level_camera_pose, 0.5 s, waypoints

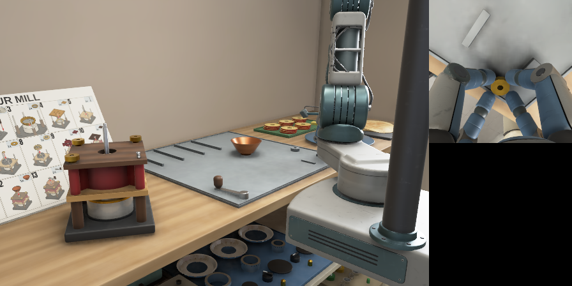R 387 366 1242, 0 100 0, 77 0 63, 28, tips 0 -23 158, 23 0 158, 0 24 157, -24 0 157. Base. Camera 397, 0 26 97, 100 0 0
R597592560500600500577500563028t500500500i500500500m500500500r500500500 B500500500

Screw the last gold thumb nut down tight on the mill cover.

R591592560500600500577500563023t500501500m500498501r503500501
